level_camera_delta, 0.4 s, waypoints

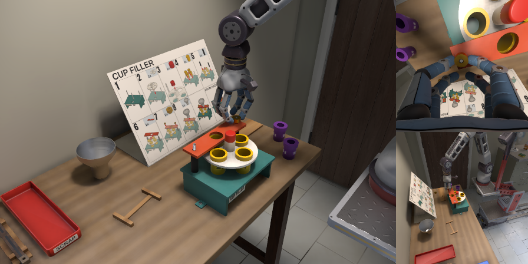R 96 495 849, 0 100 0, -85 0 -52, 20, tips 18 -19 146, 18 17 146, -18 14 145, -18 -14 145. Base. Camera 657, 0 55 84, 100 1 0

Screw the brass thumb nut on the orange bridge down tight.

R515500502500593500483t500524490i500470485m500475487r500526488
